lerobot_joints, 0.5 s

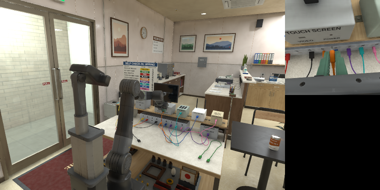R joints -7 25 77 -6 39 10, 685 -4 184, 64 1 -77, 1 -100 0, 11. Torso joints 331. Base. Camera -555 -516 656, 83 50 -24, 51 -86 2
{"j1.pos": -7.0, "j2.pos": 24.6, "j3.pos": 77.3, "j4.pos": -6.4, "j5.pos": 38.7, "j6.pos": 9.9, "grip.pos": 10, "t1.pos": 330.9, "forward.pos": 0.0, "left.pos": 0.0, "turn_left.pos": 0.0}

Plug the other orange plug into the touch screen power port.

{"j1.pos": -6.8, "j2.pos": 26.5, "j3.pos": 74.6, "j4.pos": -6.0, "j5.pos": 39.5, "j6.pos": 9.3, "grip.pos": 0, "t1.pos": 330.9, "forward.pos": 0.0, "left.pos": 0.0, "turn_left.pos": 0.0}
